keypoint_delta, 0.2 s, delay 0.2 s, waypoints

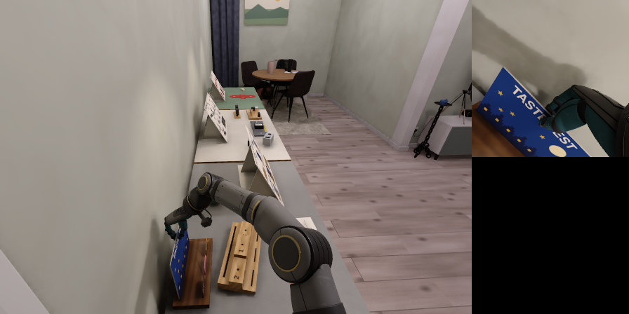R -183 576 501, -5 100 -1, -100 -6 -5, 0, tips 13 31 105, 18 44 105, 3 44 106. Base. Head -4 30. Camera 758, 0 50 87, 100 0 0

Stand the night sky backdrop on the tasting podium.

R500485501496500498504500498t501511496i499494498m500495498 B501501500
